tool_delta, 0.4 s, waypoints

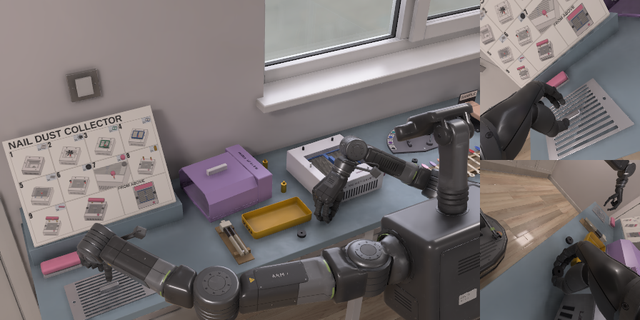R 254 1084 1253, 0 100 0, -76 0 -65, 18, tips 15 31 124, 24 62 125, 6 64 125, -10 40 61, -21 39 56. L -366 1030 981, 0 100 0, 46 0 -89, 29, tips 15 -25 124, 24 -69 125, 6 -69 125, -10 -40 66, -21 -39 60. Base. Camera 1099, -1 57 82, 100 2 0

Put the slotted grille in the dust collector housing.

R500500500500500500485t503521493i498489496m500490496r500501496l500501497 L500501515500500500499t500500500i500500500m500500500r500501500l500500500 B500500500
